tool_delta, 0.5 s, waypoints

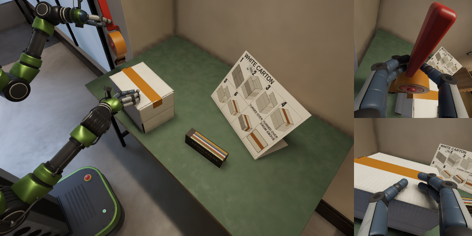R -184 646 597, 68 19 71, 73 -29 -62, 20, tips 0 -19 146, 12 18 147, -12 17 146. L -315 487 888, 84 39 37, 53 -50 -68, 17, tips 0 18 145, 12 -14 146, -12 -19 147. Base. Camera 855, 0 81 58, 100 0 0

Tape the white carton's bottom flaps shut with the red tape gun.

R493498502501500498504t500496500i500501500m500499500 L530497508507500511485t500478490i500515494m500522491 B500500500
